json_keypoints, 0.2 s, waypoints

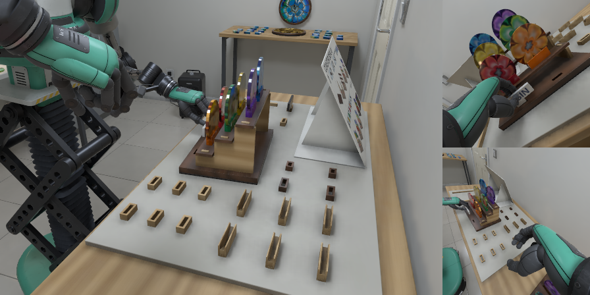R 506 -427 317, -24 31 -92, 82 58 -1, 32, tips 15 23 125, 24 71 125, 6 70 125, -10 40 66, -21 39 60. L 452 104 57, 41 0 -91, -91 4 -41, 0, tips 20 -62 114, 21 -79 126, 4 -76 126, -10 -40 66, -22 -39 59. Base. Camera 825 -826 501, -28 84 -46, 95 32 1
{"right": {"points": [533.8, -464.7, 428.0, 484.2, -442.5, 317.8, 526.9, -412.2, 317.2], "thumb": [15.0, 22.9, 124.6], "index": [23.7, 70.7, 125.2], "middle": [6.4, 70.0, 125.3], "ring": [-9.8, 40.1, 65.8], "little": [-21.1, 38.7, 59.7]}, "left": {"points": [402.0, 104.0, 165.8, 442.6, 104.6, 52.4, 460.8, 103.7, 60.7], "thumb": [20.2, -62.4, 113.7], "index": [21.1, -78.6, 125.9], "middle": [3.8, -76.2, 125.9], "ring": [-9.7, -40.5, 66.1], "little": [-21.7, -38.9, 59.3]}, "base": [0.0, 0.0, 0.000]}

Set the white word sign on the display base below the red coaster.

{"right": {"points": [533.5, -464.6, 427.5, 483.4, -442.1, 317.5, 527.0, -411.2, 316.9], "thumb": [14.9, 22.5, 124.4], "index": [23.6, 71.3, 125.5], "ring": [-9.9, 40.3, 65.4], "little": [-20.8, 38.6, 59.8]}, "left": {"points": [402.1, 103.7, 164.8, 442.8, 104.2, 51.4, 460.9, 103.4, 59.7], "thumb": [20.1, -68.8, 109.4], "index": [21.2, -73.8, 125.5], "middle": [4.1, -71.8, 124.5], "ring": [-9.8, -40.6, 65.7], "little": [-21.5, -38.9, 59.3]}, "base": [-0.4, 0.1, 0.000]}
